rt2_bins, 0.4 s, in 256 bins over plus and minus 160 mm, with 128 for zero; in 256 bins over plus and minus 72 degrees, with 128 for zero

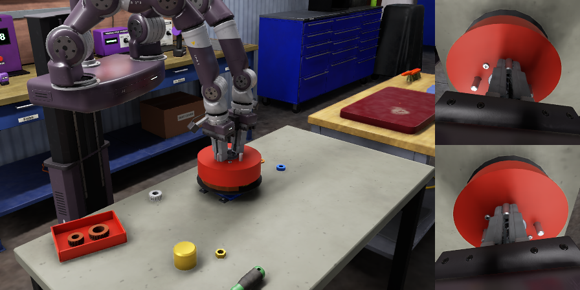R 418 12 131, 3 12 -99, -94 35 1, 11. L 446 87 131, -5 -12 -99, 94 -35 -1, 11. Base. Camera 869 -1058 668, -36 84 -40, 92 39 -1

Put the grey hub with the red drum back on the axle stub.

0 127 128 120 128 128 128 255 128 128 120 128 128 128 255 128 128 128
